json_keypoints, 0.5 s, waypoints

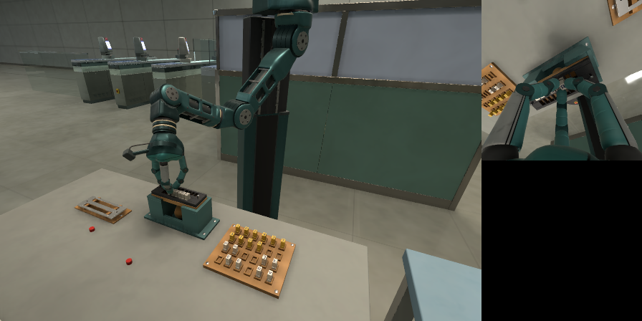R 330 -486 126, 0 0 -100, -97 24 0, 10, tips 0 -13 153, 12 7 153, -11 6 152. Base. Camera 938 -493 486, -85 30 -43, 33 94 2
{"arm": {"points": [329.9, -485.9, 245.8, 344.2, -489.8, 125.8, 315.3, -482.7, 125.8], "thumb": [0.0, -13.3, 152.6], "index": [12.1, 7.0, 152.9], "middle": [-10.7, 6.2, 152.4]}, "base": [0.0, 0.0, 0.000]}

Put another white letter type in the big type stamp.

{"arm": {"points": [330.0, -486.1, 245.1, 348.2, -490.9, 125.1, 311.2, -481.8, 125.2], "thumb": [0.0, -17.2, 152.7], "index": [16.1, 8.5, 152.8], "middle": [-14.9, 8.8, 152.4]}, "base": [0.1, 0.0, 0.001]}
